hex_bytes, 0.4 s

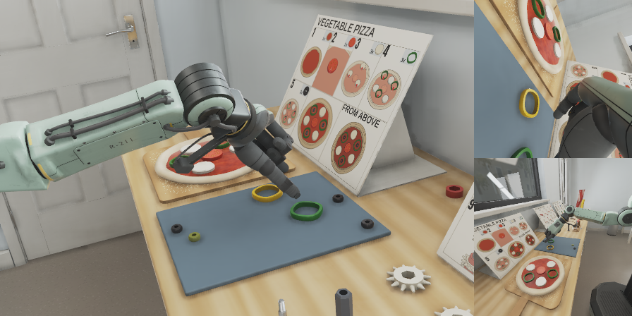R 40 376 782, 57 82 6, -8 -1 100, 53, tips 20 7 148, 19 106 150, 8 52 89, -13 48 79. Base. Camera 1299, -5 39 92, 99 12 0

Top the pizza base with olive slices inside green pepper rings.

76765A94B81F80680C8A3800800800800800800800800800800800800800800800
